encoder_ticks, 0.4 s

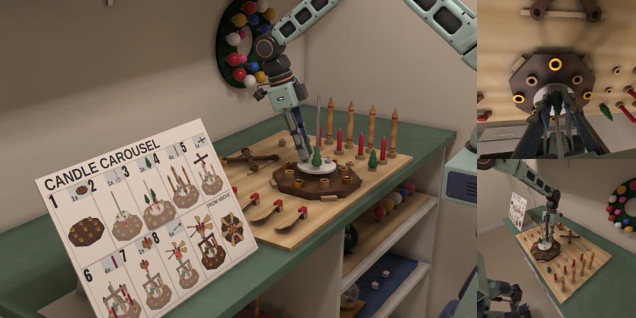R joints -6 44 1 86 -5 69 -6, 499 39 99, -33 -10 -94, 27 -96 1, 24. Torso joints 415. Base. Camera -272 1395 649, 55 -76 -35, -81 -59 0
1977,2553,2059,3028,1996,2837,1977,24,415,0,0,2048

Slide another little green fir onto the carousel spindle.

1977,2553,2059,3028,1996,2837,1977,39,415,0,0,2048
